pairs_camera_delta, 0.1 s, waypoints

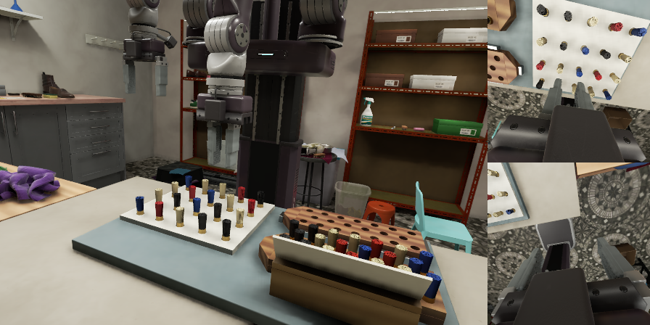R -259 -190 752, -6 97 25, -91 -16 39, 94. L -41 -7 562, -5 97 26, -91 -15 39, 25. Base. Camera 270, 6 -97 -25

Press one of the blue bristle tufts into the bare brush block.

R: position x=-4 y=-1 z=+2 rotation rx=+0.1 ry=+0.0 rz=+0.2 | L: position x=-27 y=+28 z=+16 rotation rx=-0.1 ry=+0.0 rz=+0.4 | base forward=+0 left=+0 turn_left=+0.0
